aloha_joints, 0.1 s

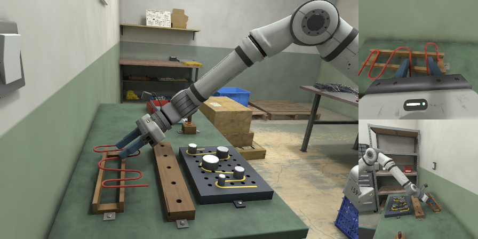R joints 9 51 84 -82 -29 -122, 838 -14 59, 73 37 -57, 45 -89 0, 50. Torso joints 491. Camera 633 582 371, 8 -94 -33, -99 -11 7
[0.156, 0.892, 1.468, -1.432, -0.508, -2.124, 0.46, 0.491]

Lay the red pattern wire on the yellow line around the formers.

[0.169, 0.821, 1.529, -1.459, -0.517, -2.102, 0.37, 0.491]
